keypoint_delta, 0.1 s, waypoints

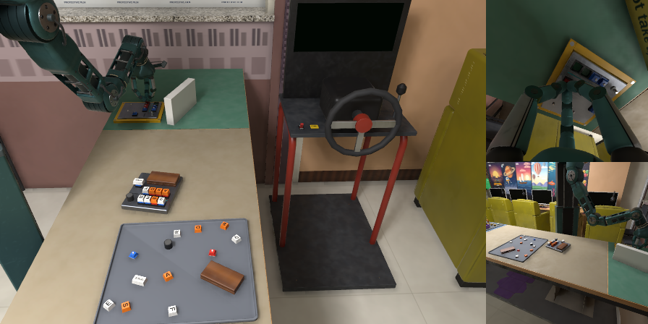R -384 646 1343, 0 100 0, 4 0 -100, 1, tips 0 -9 153, 7 4 153, -8 5 153. Base. Camera 1495, 0 58 81, 100 -1 0

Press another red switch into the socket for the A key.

R500509499500500496500500505t500504500i495498498m505497498 B501500500
